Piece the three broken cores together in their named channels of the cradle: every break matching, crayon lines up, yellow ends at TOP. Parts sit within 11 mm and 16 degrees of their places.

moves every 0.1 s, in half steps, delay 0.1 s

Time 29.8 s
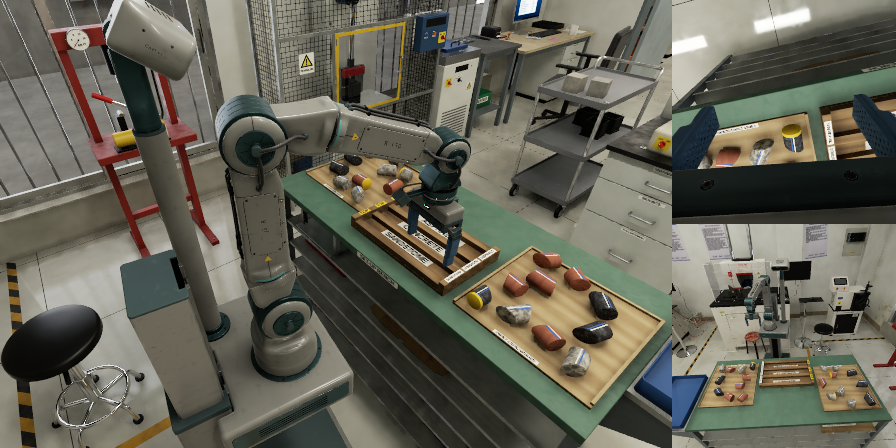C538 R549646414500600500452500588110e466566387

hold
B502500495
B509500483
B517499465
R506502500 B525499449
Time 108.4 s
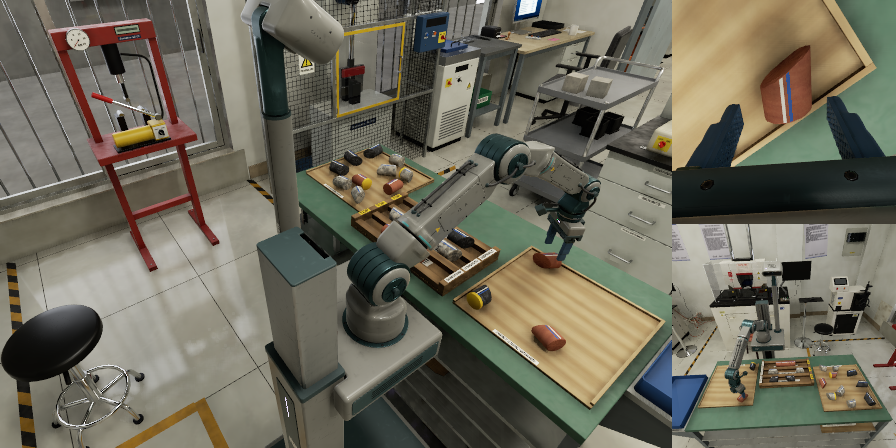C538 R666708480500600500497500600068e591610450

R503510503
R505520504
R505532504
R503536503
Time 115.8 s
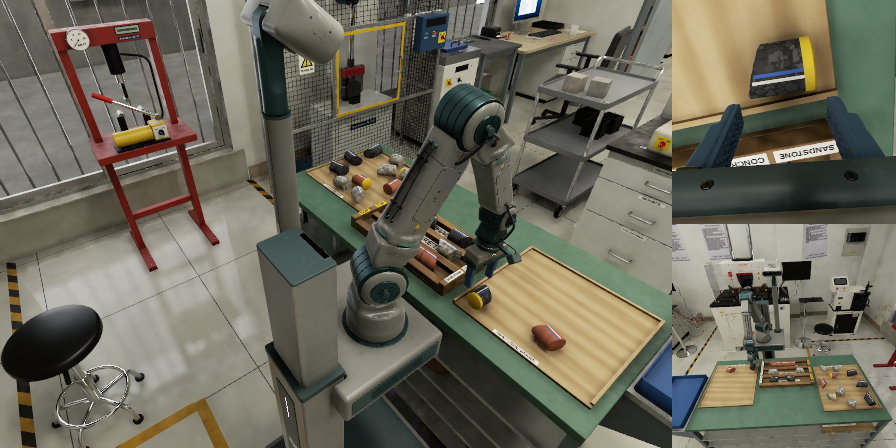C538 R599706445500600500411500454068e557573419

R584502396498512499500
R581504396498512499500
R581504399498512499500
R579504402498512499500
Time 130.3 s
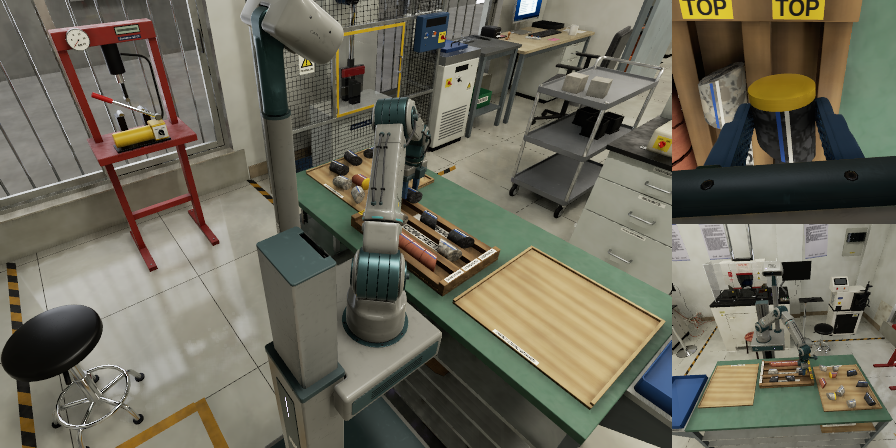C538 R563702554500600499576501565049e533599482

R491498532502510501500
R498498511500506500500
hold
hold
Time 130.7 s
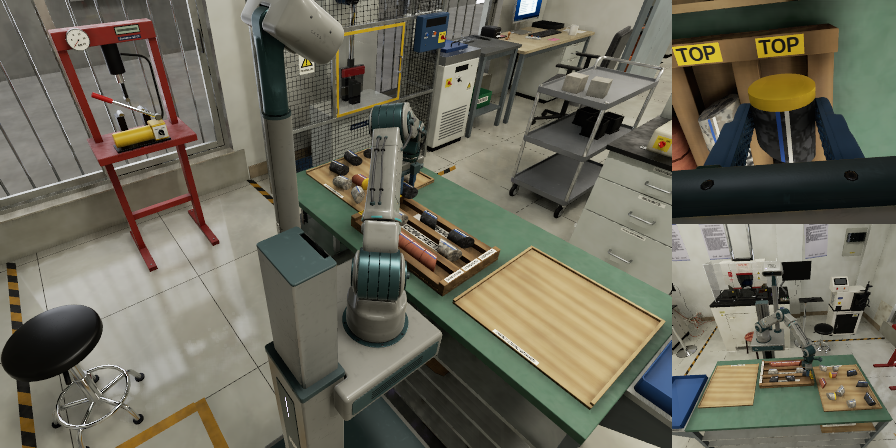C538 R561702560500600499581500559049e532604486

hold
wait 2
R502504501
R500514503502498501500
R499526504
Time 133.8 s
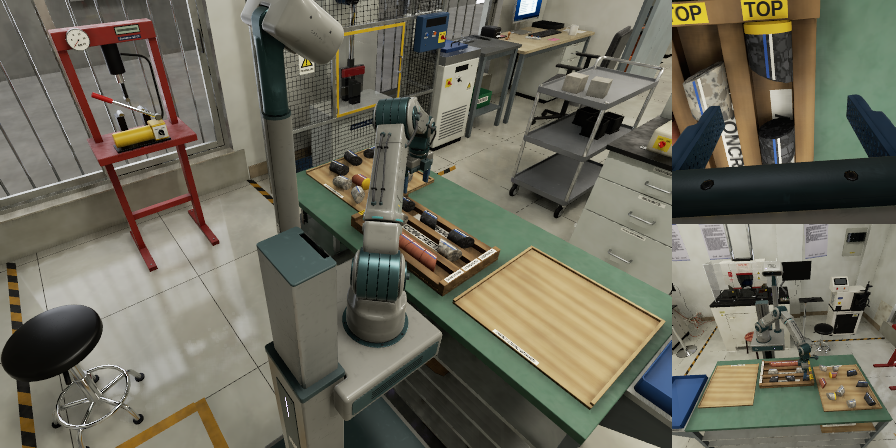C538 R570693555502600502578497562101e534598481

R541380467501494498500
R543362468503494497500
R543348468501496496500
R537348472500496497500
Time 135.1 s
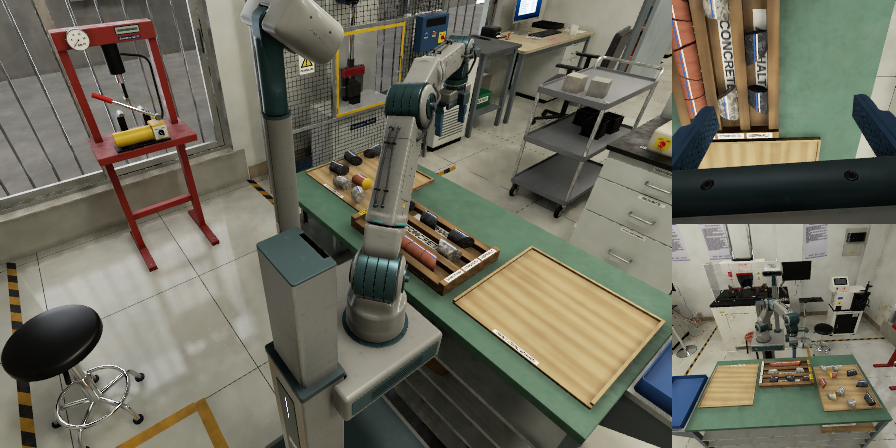C538 R587633543506600504573493568110e539584464

B498500506
B497500513
B495500521
B493500528
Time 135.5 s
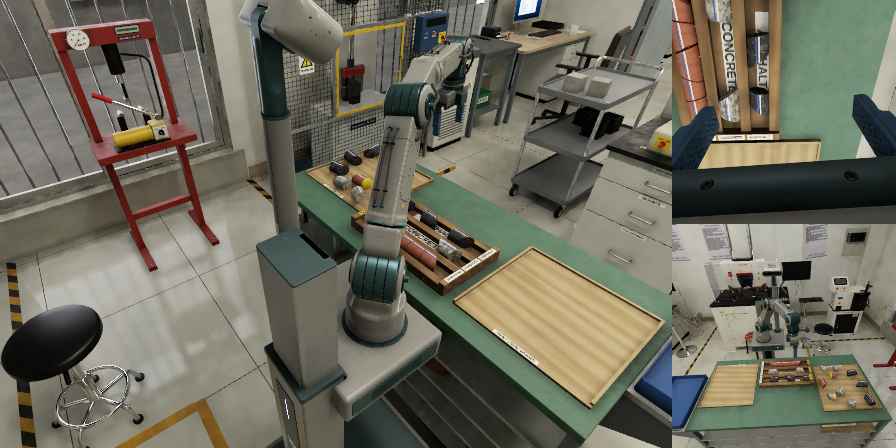C538 R584633543506600504572493569110e538584464

B491500534
R497500500501498498500 B490500540
B489500546
B487499551
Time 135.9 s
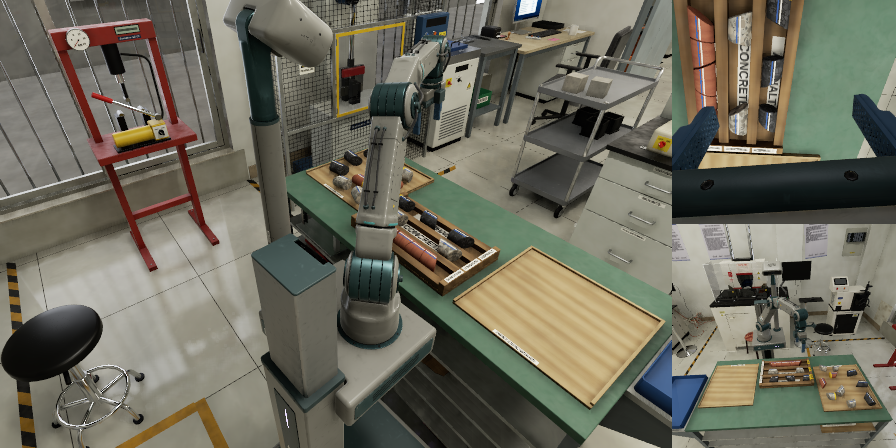C538 R567633548506600505564492576110e528584464

B485499556
R498498499 B484499561
R498498499 B483499565
B482499570
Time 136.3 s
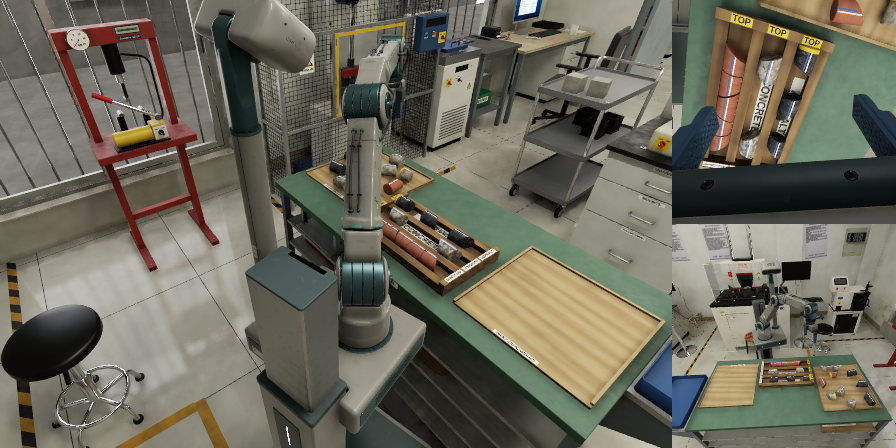C538 R537633552505600506550492586110e513584462

B481499573
B481498577
B480498580
B479498581
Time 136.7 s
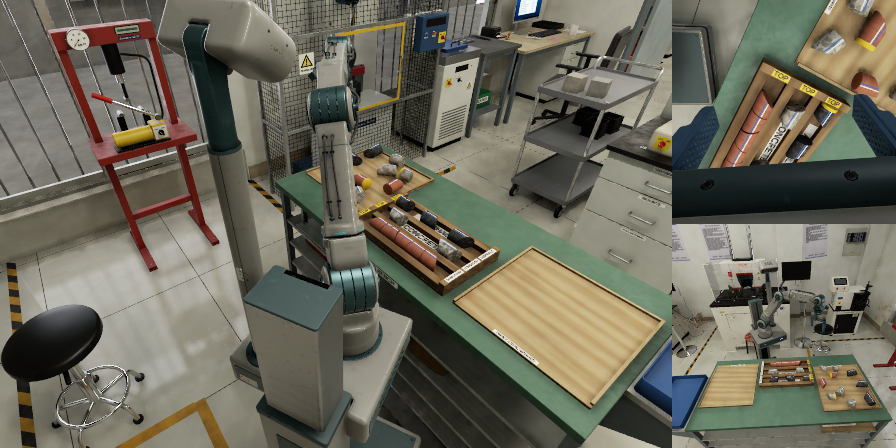C538 R497633549504600507530492595110e493584456

B479498581
B479498583
R500500500 B478498584
B478498584
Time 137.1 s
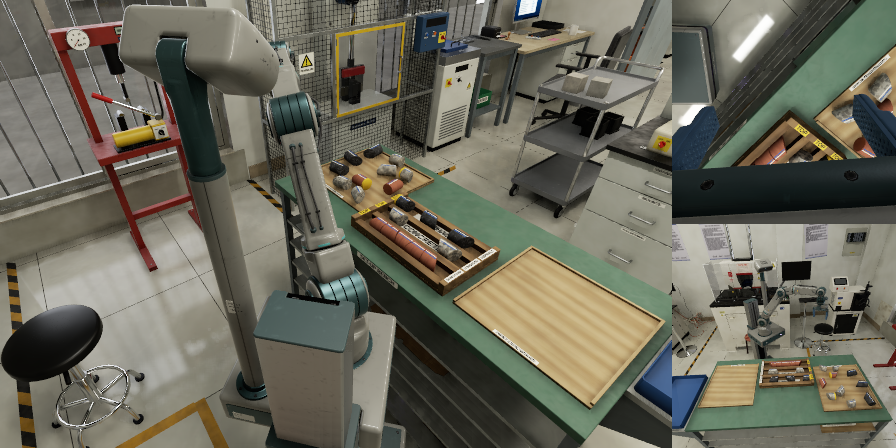C538 R453633535502600508505492600110e473584444

B479498583
B479498581
B480498579
B480498577
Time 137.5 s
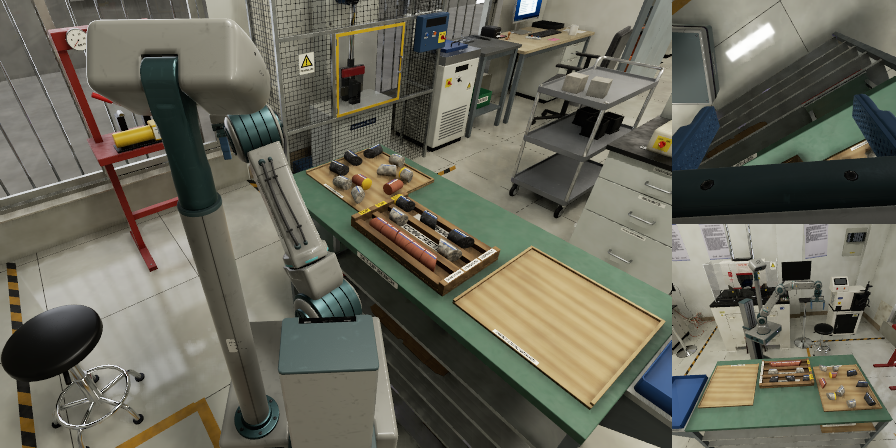C538 R414633510500600508480492598110e456584427

B481498574
B482498570
B483498566
R502500501 B484498562
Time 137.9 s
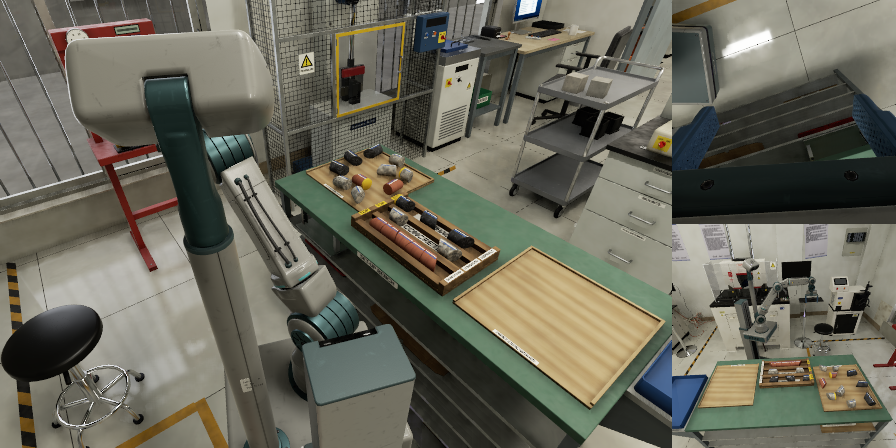C538 R386633479498600508458492591110e446584409

B485498558
B486499553
R502500501 B488499547
B490499541
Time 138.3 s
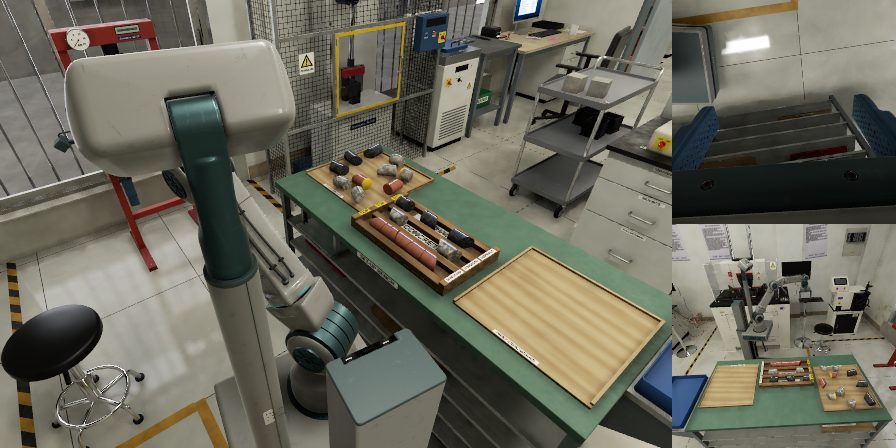C538 R369633451497600508443492582110e441584393

B491499537
R500500503 B493499531
B494499524
B496499517
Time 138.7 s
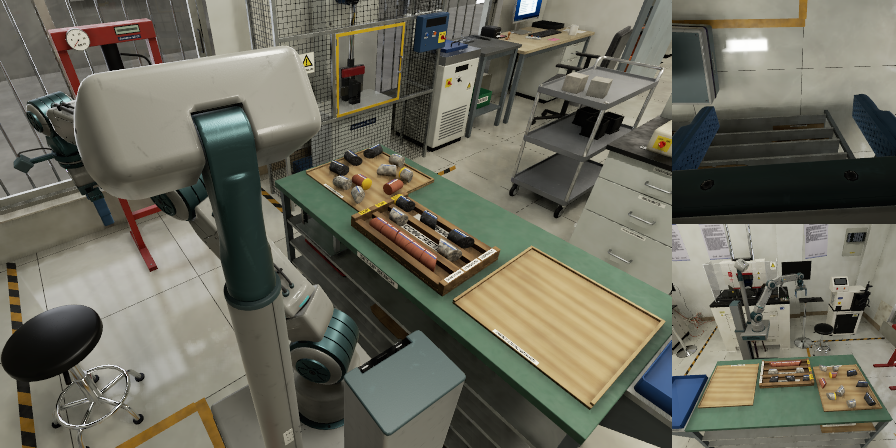C538 R361633433496600507434492575110e439584383

R503500503 B498499510
hold
B505499501
B513499501
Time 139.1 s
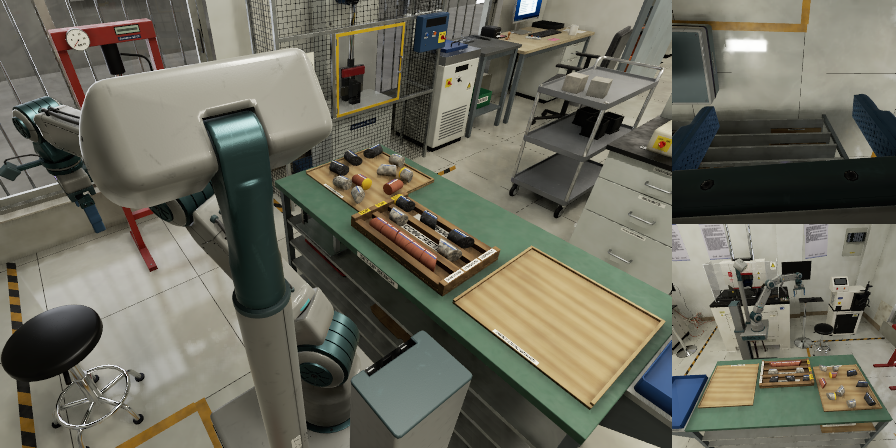C538 R360633428496600507432492572110e439584380

B521499503
B528499506
B535500508
B541500509
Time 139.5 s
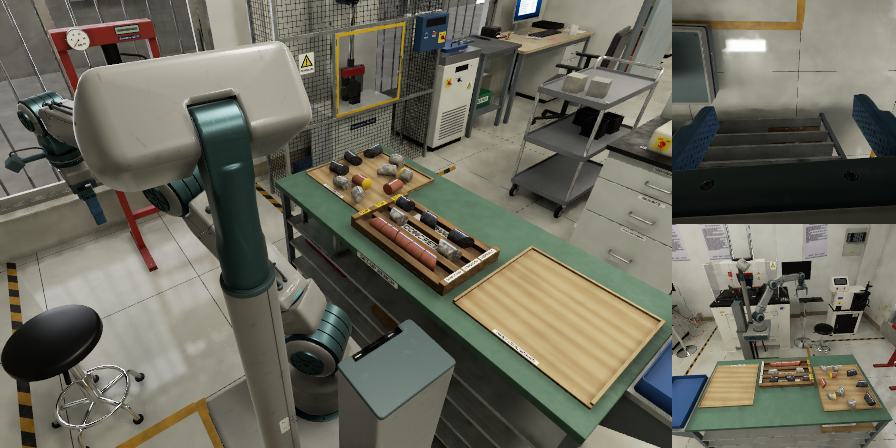C538 R356633437496600507433492573110e434584387

B547500508
B553501507
B558501507
B562501506
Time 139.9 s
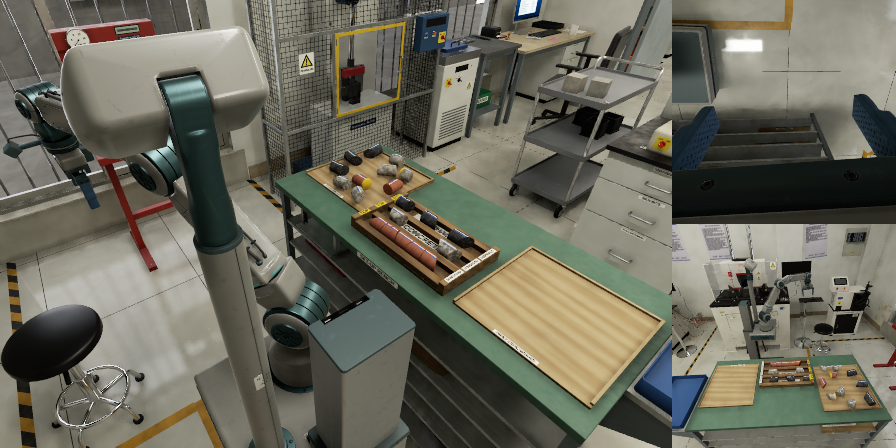C538 R344633453496600507432492573110e423584404

B566501504
B569501504
B570502503
B571502502
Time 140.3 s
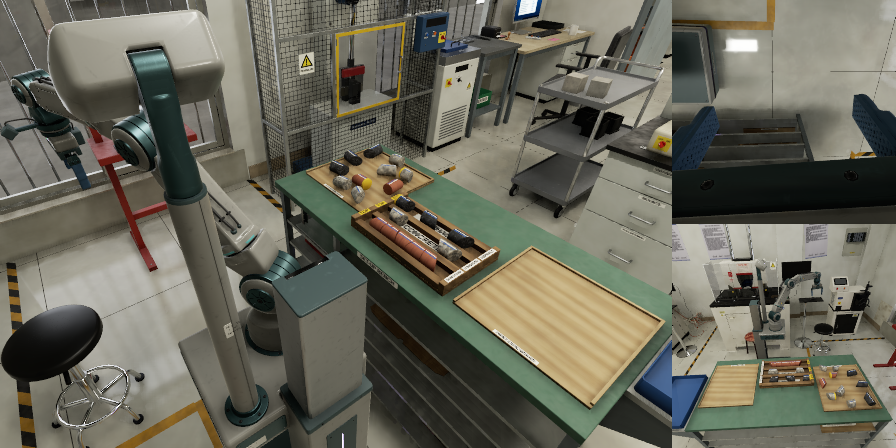C538 R327633475496600507432492573110e406584427

B571502500
B571501498
B569501498
B567501498
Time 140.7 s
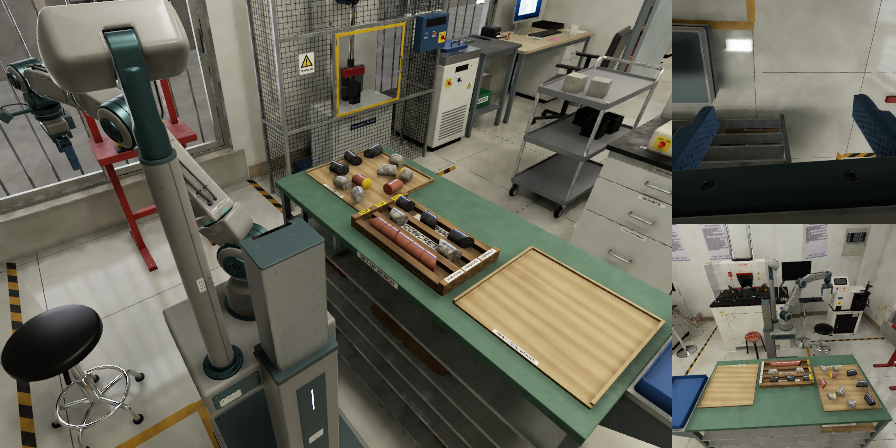C538 R308633500496600507432492573110e387584451

B564501498
B560501497
B555501497
B549501497
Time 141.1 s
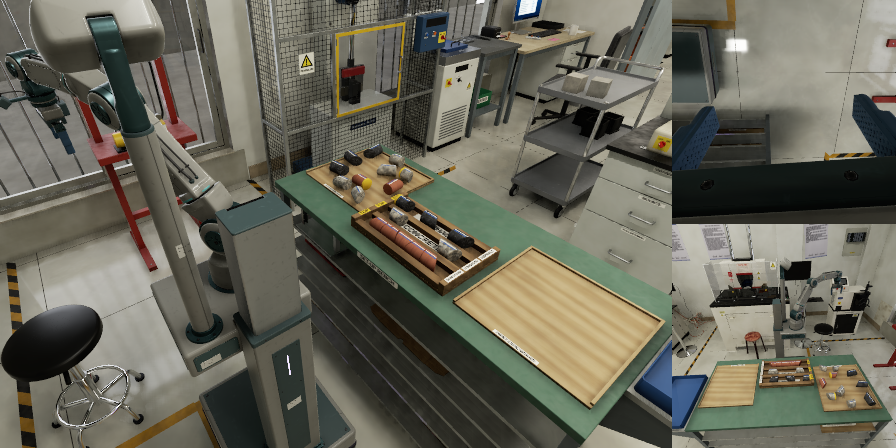C538 R292633523496600507432492573110e371584474

B543501498
B537501498
B531501498
B523501497
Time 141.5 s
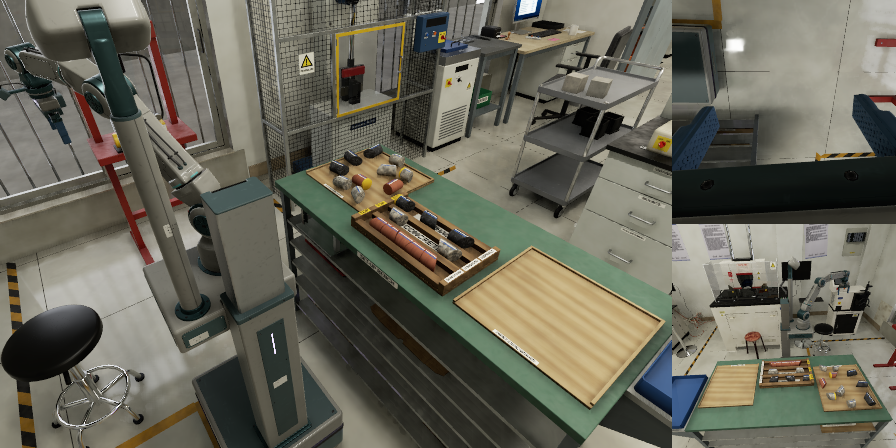C538 R281633539496600507432492573110e360584490

B515500497
B508501498
B503501499
B501501495
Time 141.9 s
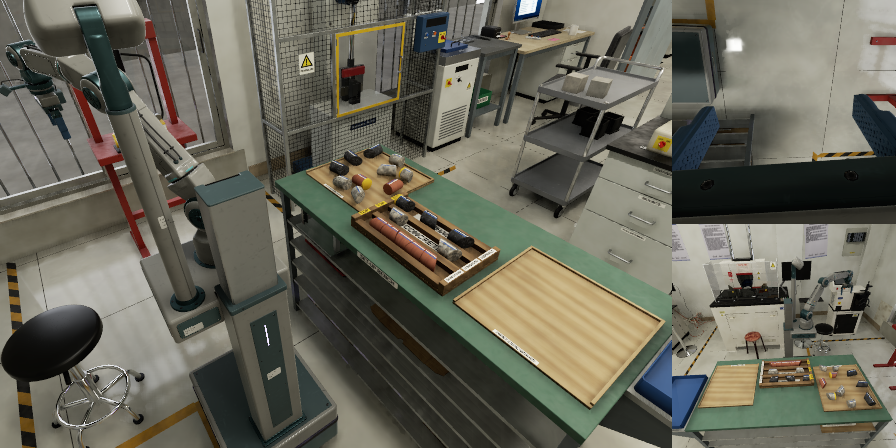C538 R277633546496600507432492573110e355584497

B503500489
B505500481
B507500473
R500500503 B509500466
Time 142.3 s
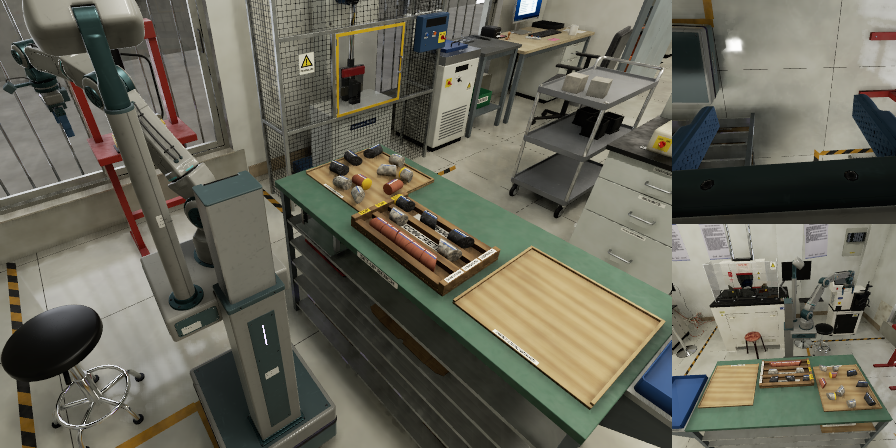C538 R279633551496600507435492575110e356584500

B510500460
R502500504498502499500 B511500453
B513500447
R502500501500500500500 B515500441
